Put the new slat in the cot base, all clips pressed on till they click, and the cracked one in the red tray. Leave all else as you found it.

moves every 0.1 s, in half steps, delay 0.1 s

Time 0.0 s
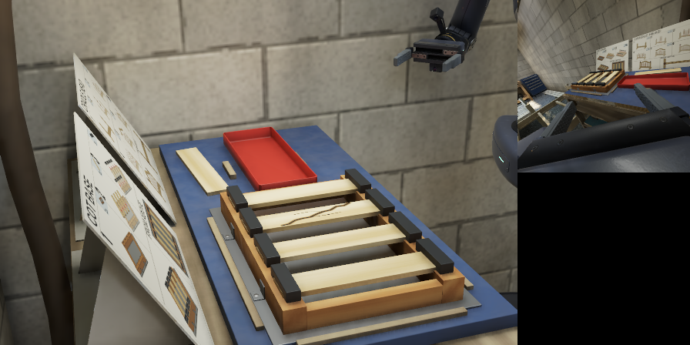C523 R588601638440507420420501560110e634518661

hold
B501500504
B505500515
B510500529
R498500499 B514500543
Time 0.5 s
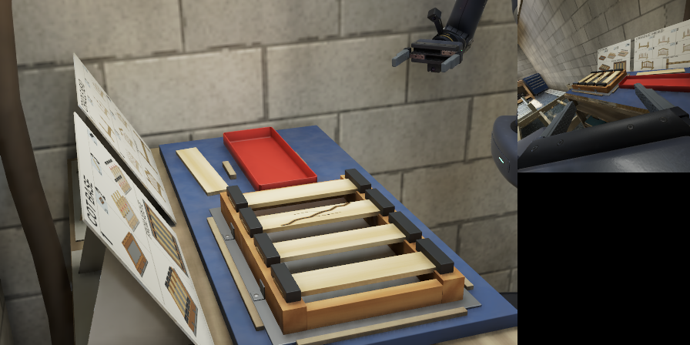C523 R586601636442507419418501558110e632518660

B517500554
B521501564
B523501569
B523501570
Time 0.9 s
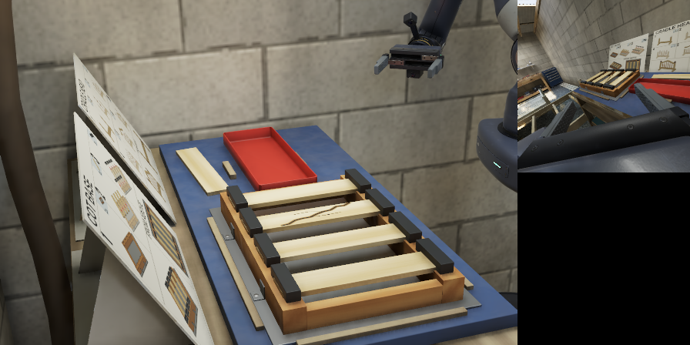C523 R574601621458507410410502543110e617518654

B523501571
B521501567
B519501560
B516500549
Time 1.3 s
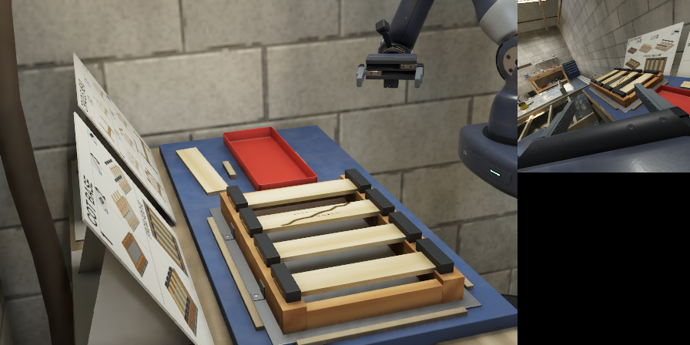C523 R563601601478507403403502523110e598518642

B513500538
B508500525
hold
hold
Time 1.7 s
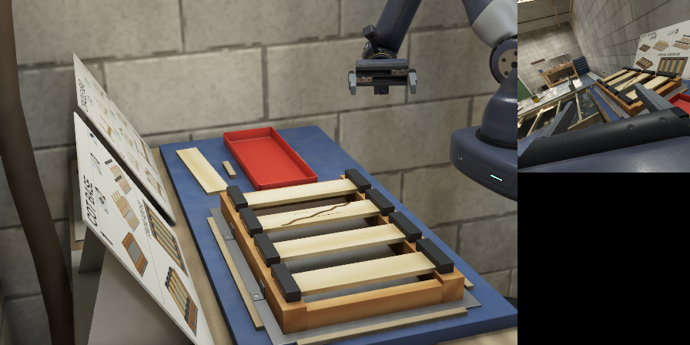C523 R560601590488507401401502513110e589518633

hold
hold
hold
R499500496505500497478
R499502489510502495500
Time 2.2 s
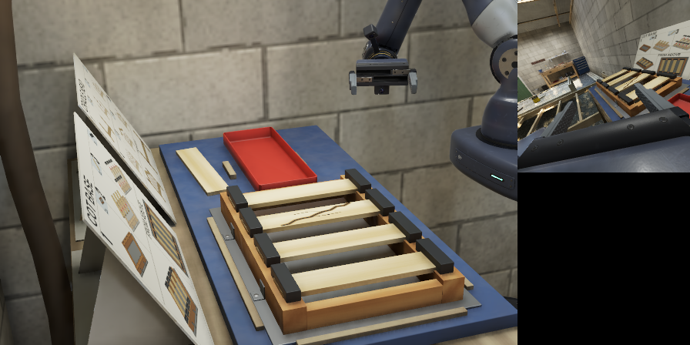C523 R560601591487508401401502513109e589518633

R498504480518504491500
R498506474525504487500
R498508470530504485500
R496508469532506486500
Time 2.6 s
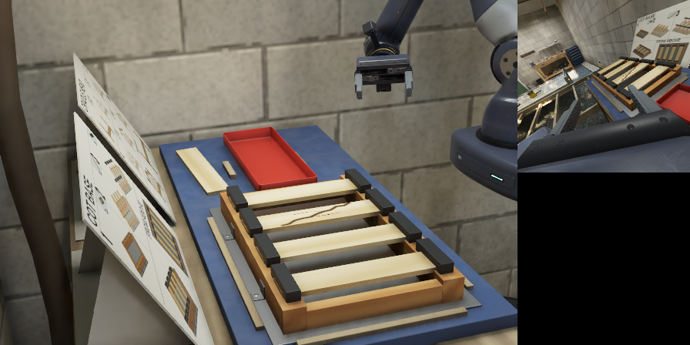C523 R560603586486524404402507516088e594513627

R494508466534508488500
R495510465534510488500
R496510463533512490500
R494508462532514492500
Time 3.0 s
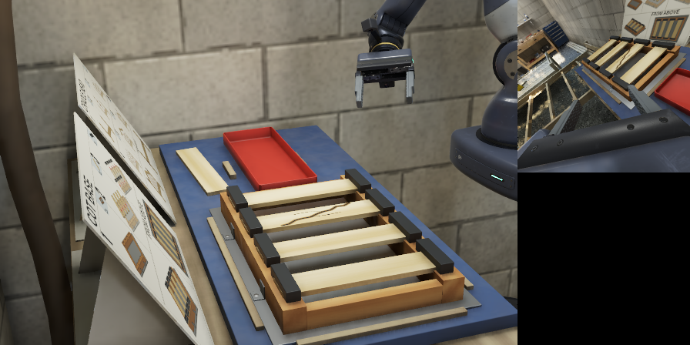C523 R559605578484548414404512525088e604505614

R494508460532516494500
R492508455529518495500
R492506449527522496500
R491506446526526498500
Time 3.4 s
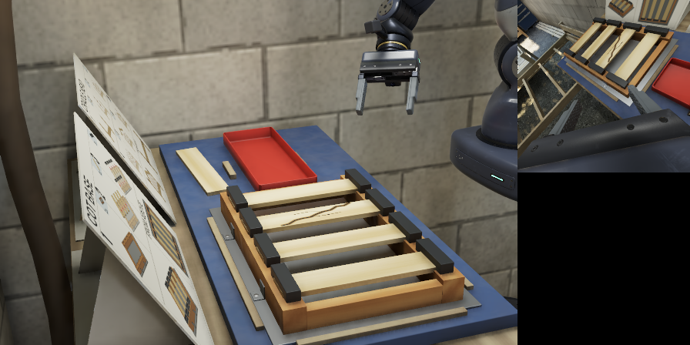C523 R557607569476567430409509540088e618501603

R490508442521528501500
R488508437516530501500
R488508435511532504500
R489508433506534506500
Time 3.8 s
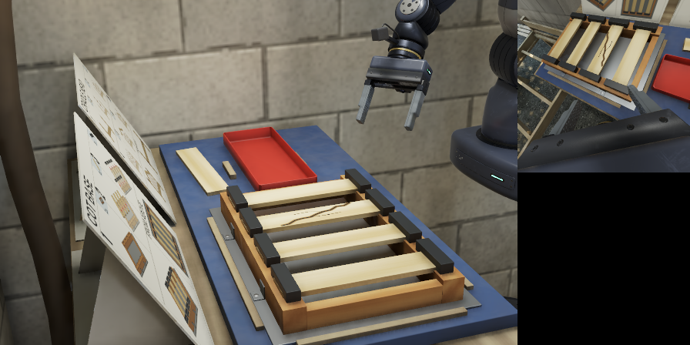C523 R555609555463577447420502560088e627499599

R490508435502536507500
R489508439499534508500
R488508441497532509500
R489508439494534513500
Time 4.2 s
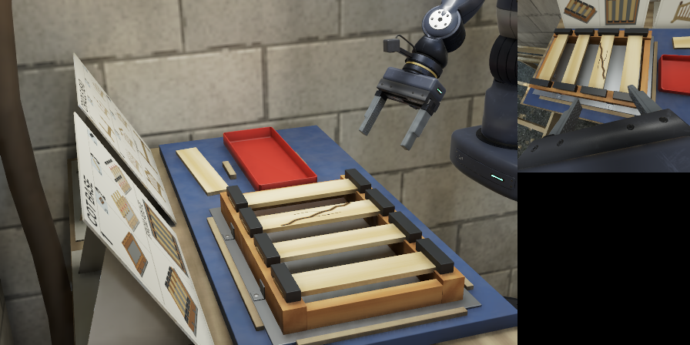C523 R553611542447575461438497579088e625500594

R489510439489532515500
R490510444488530517500
R492516449489528515500
R493520453489526515500
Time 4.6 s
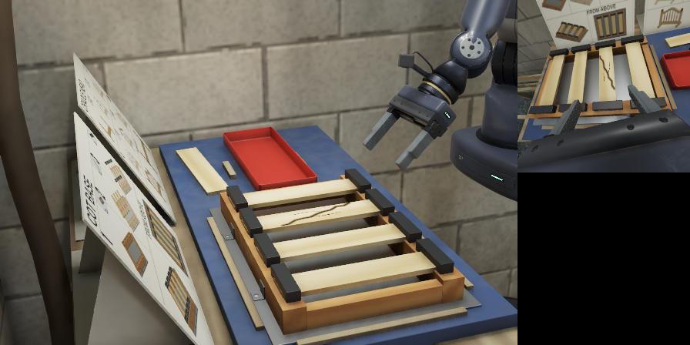C523 R550614529430566471460498592088e618502581

R493526466492518512500
R497530478497512508500
R499522491499506504500
R500508500
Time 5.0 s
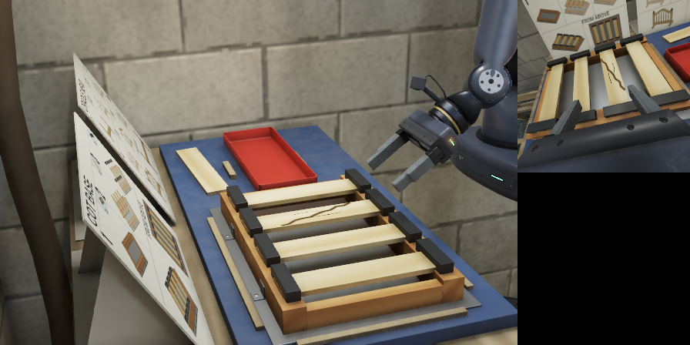C523 R549620522422559478472500596088e612509565

hold
R499500502
R499500502
hold
hold
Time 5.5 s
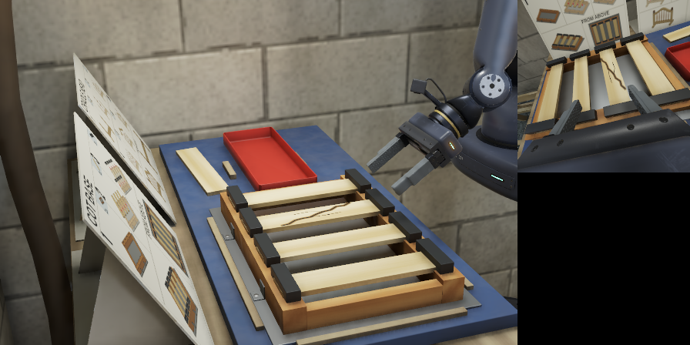C523 R549620522422559477472500596088e612509564

hold
hold
R501498503
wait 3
R497514514
R496532524500502500500
R494542530498504499500
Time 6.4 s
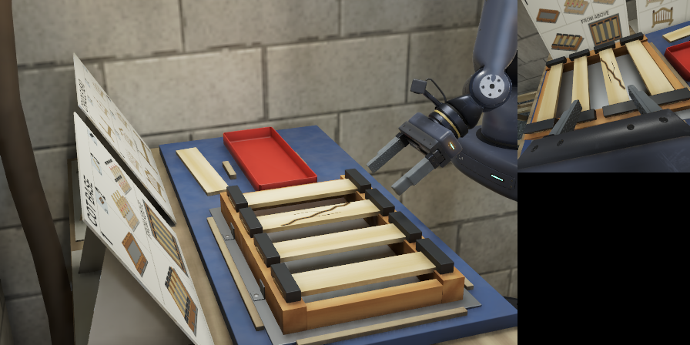C523 R549621523422559477472500596088e611510563

R494546532
R493540521501502498500
R494532506
R496520501500500500500
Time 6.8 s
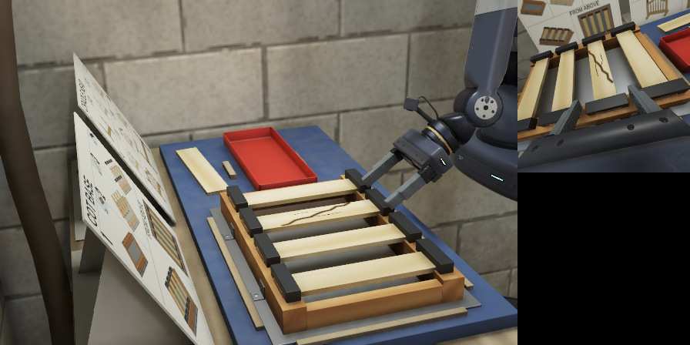C523 R547631528422559479474501597088e604515557

R497510501
hold
hold
R499498502500500500480
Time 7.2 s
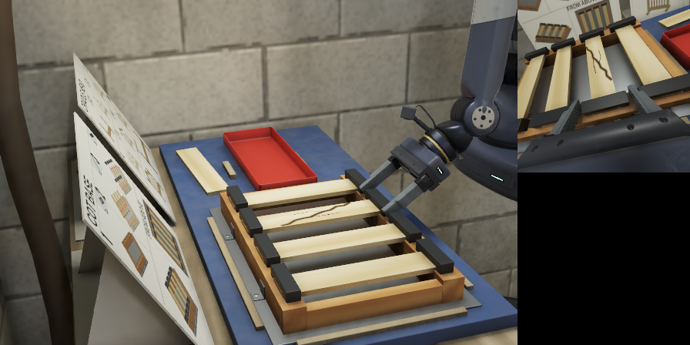C523 R546634528422559479474500597088e602518555

hold
hold
hold
hold
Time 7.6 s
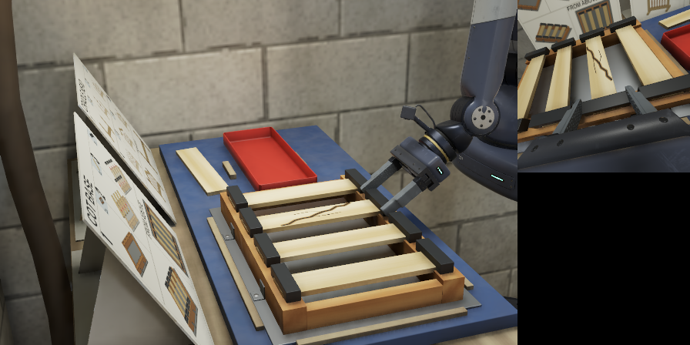C523 R546634528422559479474500597079e602518555

hold
R501492503
R501484503
R501472503
R498466499
R491460482
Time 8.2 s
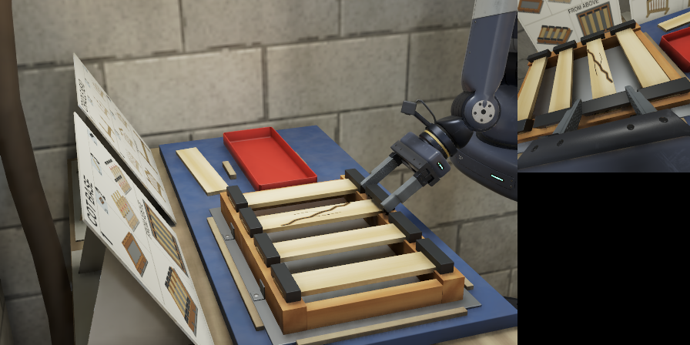C523 R546631528422559479474500597079e604515558

R484460459
R476472433
R469488416
R467504411
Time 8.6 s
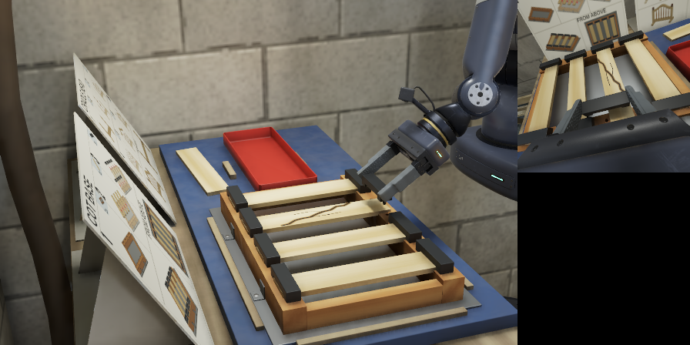C523 R543623519422559479474500597079e607512560

R469518416
R479528438
R488530466
R496520488
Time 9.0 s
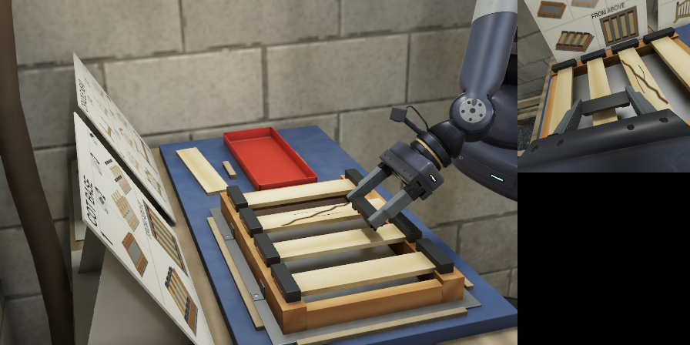C523 R537627501422560479474500597079e604520550

R498508499
hold
R501500503
R501500503
